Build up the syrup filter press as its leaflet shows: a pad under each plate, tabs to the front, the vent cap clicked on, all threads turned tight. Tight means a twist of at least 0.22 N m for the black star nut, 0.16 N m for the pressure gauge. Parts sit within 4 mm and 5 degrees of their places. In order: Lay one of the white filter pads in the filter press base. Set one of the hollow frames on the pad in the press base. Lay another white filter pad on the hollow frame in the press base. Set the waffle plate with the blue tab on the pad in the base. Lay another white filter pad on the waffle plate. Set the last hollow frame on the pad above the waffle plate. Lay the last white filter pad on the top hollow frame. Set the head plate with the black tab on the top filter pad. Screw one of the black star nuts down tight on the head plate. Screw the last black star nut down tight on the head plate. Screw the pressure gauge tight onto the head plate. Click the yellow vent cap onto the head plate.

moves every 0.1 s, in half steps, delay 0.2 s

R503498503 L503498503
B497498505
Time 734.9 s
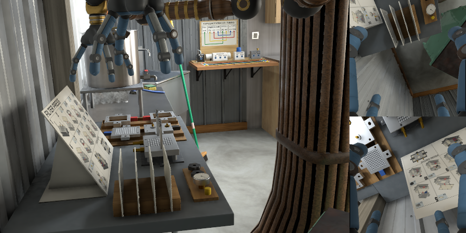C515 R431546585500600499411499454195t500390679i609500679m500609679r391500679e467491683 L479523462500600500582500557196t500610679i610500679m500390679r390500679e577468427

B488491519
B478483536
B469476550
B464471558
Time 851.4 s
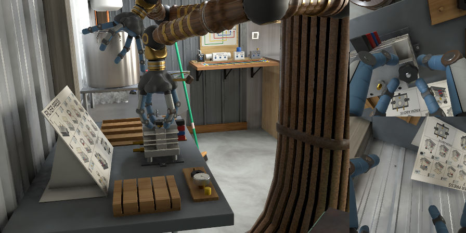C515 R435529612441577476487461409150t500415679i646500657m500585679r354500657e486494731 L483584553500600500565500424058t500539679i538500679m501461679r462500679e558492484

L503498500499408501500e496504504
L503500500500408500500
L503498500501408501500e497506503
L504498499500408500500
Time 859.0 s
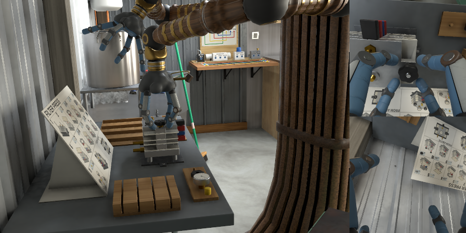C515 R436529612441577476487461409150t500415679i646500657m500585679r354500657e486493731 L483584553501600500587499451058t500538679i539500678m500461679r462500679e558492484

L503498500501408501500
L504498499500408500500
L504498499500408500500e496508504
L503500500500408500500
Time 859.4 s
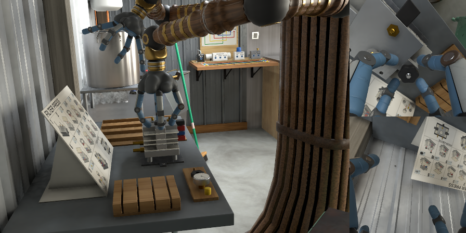C515 R435529612441577476487461409150t500415679i646500657m500585679r354500657e486493731 L483584553500600500598500520058t500538679i539500678m500461679r462500679e558493483

L503498500500408500500
L504498499500408500500e500510503
L504498499499408501500
L501500499499408501500e496506504
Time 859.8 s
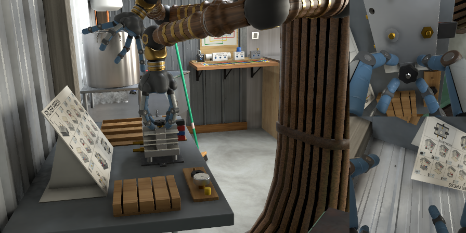C515 R435529612441577476487461409150t500415679i646500657m500585679r354500657e486493731 L483584553501600500560500580058t500538679i539500678m500461679r462500679e558495483

L503502500500410500500t500496500i498500501m500503500r504500500
L503496500500410500500t500490500i492500501m500509500r509500500e497508503
L503496500501414501500t500488500i488500500m500512500r512500500
L504500499500448500500t500498499i497500499m500502499r502500499
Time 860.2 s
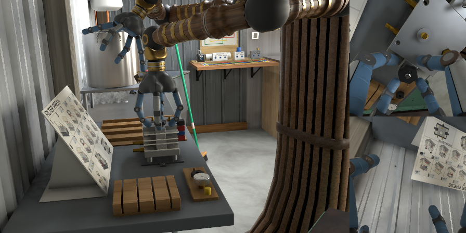C515 R435529612441577476487461409150t500415679i646500657m500585679r354500657e486493731 L483584553501600500494500600055t500536679i538500679m500462679r463500679e559496483

L504500499500484500500t500492497i487500495m500512495r512500495
Lt500483491i475500487m500525487r525500487
Lt500473486i464500479m500536479r537500479
L503496500499502501500t500474485i465500478m500537477r537500477
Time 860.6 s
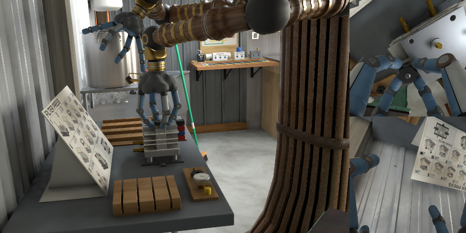C515 R436529612441577476487461409150t500415679i646500657m500585679r354500657e486493731 L483584553501600500462500592036t500527678i527500677m500472677r472500677e559498483

L503496500499516501500t500480489i472500484m500530483r530499483
L503496500500534500500t500483491i476500487m500527486r526499486e497496503
L504496499500558500500
L504498499500580500500t500481489i472500483m500531482r530499482e497494503
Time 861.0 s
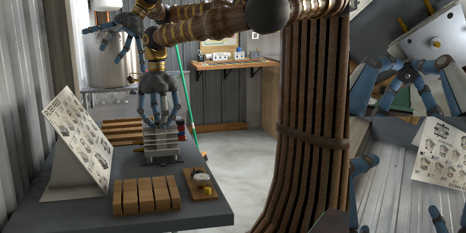C515 R435529612441577476487461409150t500415679i646500657m500585679r354500657e486493731 L483584553500600500470500596033t500525677i526500677m500473677r474501677e559497483

L503498500500590500500t500478487i469500480m499534479r533499479
L501498499500592500500t500475485i465499477m499537476r536499476e493490504
L501496499501590501500i466499478
L501496499501590501500e500498500
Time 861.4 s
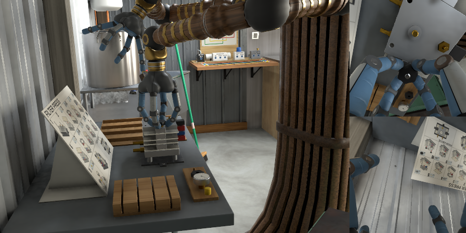C515 R436529612441577476487461409150t500415679i646500657m500585679r354500657e486493731 L483584553500600499531500595032t500525677i525500677m500473678r474501677e559496483

L501496499500590500500r537498476
L501496499500590500500e496494504
L501496499500590500500
L501496499500590500500e497496503
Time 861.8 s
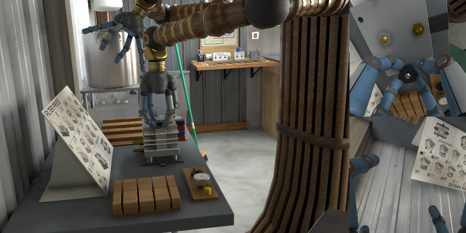C515 R436529612441577476487461409150t500415679i646500657m500585679r354500657e486493731 L484584553500600500585500553032t500525677i525500677m500473677r474501678e558494483

L501496499500590500500e496494504
L500496500500592500500r537496476
L500496500501592501500e494496503
L500496500501590501500
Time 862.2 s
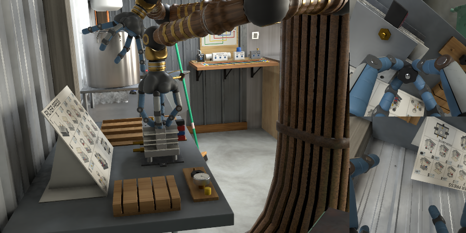C515 R435529612441577476487461409150t500415679i646500657m500585679r354500657e486493731 L484584553500600499599499485032t500525678i525500677m500473677r474501678e558493484

L500496500500590500500e496498504
L500496500501590499500
L500496500501590499500e497496503
L501496501500590500500
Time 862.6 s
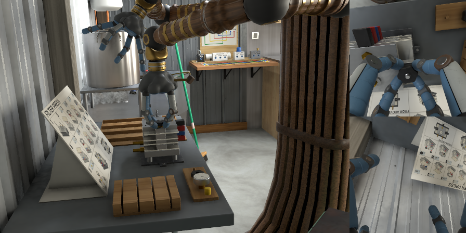C515 R435529612441577476487461409150t500415679i646500657m500585679r354500657e486493731 L484584553500600500566500425032t500525678i526501677m501474677r474500677e558492483

L501496501500590500500e494496506
L501496501500590500500
L501496501501592501500t500476486i466497479m497536477r535498477e497498503
L503496503501592501500
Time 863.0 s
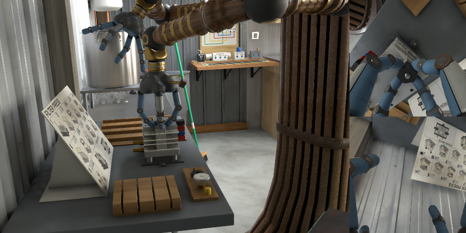C515 R435529612441577476487461409150t500415679i646500657m500585679r354500657e486493731 L483584553501600500502500400032t500525677i526501677m501473677r474499677e558491484

L503496503500590500500e494498506
L503496503500590500500
L503496503500590500500t500477486i467496479m497535477r534499478e494496503
L503496503501590501500
